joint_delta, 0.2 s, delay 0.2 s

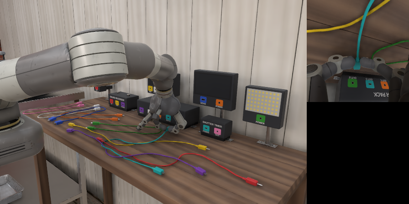R joints 79 75 83 110 -97 67 -96, 615 -156 23, 32 18 -93, -31 95 8, 8, tips 0 -17 158, 30 114 166, 0 14 161, -30 109 169. Torso joints 718. Base. Camera -116 -783 392, 70 67 -25, 69 -72 0

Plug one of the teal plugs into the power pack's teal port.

R503493517498506516492492t500514492i500490507m500476485r500492505 B500500500
